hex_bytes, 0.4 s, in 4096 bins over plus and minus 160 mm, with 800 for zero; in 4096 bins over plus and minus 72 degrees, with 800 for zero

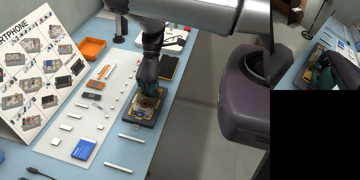R 74 656 719, 12 99 -4, -29 0 -96, 4, tips 18 33 106, 18 59 108, 6 44 64, -10 42 58, -22 41 52. Camera 674, 0 66 75, 100 -1 0

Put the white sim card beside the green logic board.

7D67277F98C87F880AF637FF8148098008138028007F284D8017F18347FB805824
